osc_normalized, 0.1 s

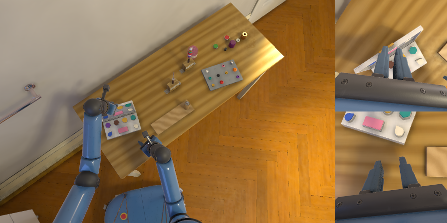R 480 -120 843, 51 35 -79, 57 -82 0, 34. L 669 -7 929, 29 -22 -93, -60 -80 0, 14. Base. Camera 254 -191 2089, 27 -6 -96, -21 -98 1

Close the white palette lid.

[0.000, 0.000, 0.000, 0.000, 0.000, 0.000, 0.27, 0.088, -0.002, -0.016, 0.003, 0.009, 0.021, 0.69, 0.000, 0.000, 0.000]
